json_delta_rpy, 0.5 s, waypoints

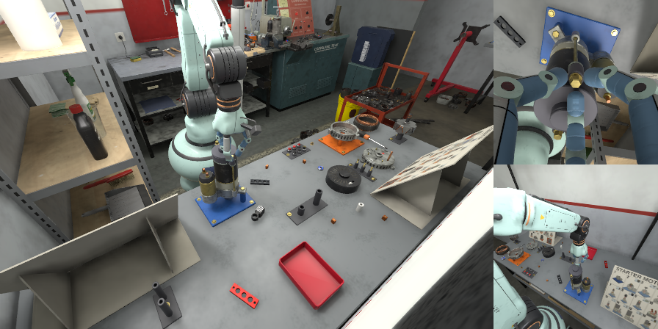R 340 -55 259, 0 0 -100, -24 -97 0, 19, tips 0 -18 147, 15 9 147, -15 8 146. Base. Camera 803 -302 658, -64 41 -65, 55 84 -1

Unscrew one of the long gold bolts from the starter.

{"arm": {"position": {"x": 0.2, "y": -0.1, "z": -3.9}, "rotation": {"roll": 0.0, "pitch": 0.0, "yaw": -59.3}, "thumb": {"thumb_x": 0.0, "thumb_y": 0.9, "thumb_z": 0.2}, "index": {"index_x": 0.2, "index_y": 0.2, "index_z": 0.0}, "middle": {"middle_x": 0.5, "middle_y": 0.5, "middle_z": 0.3}}, "base": {"forward": -0.1, "left": 0.1, "turn_left": 0.0}}
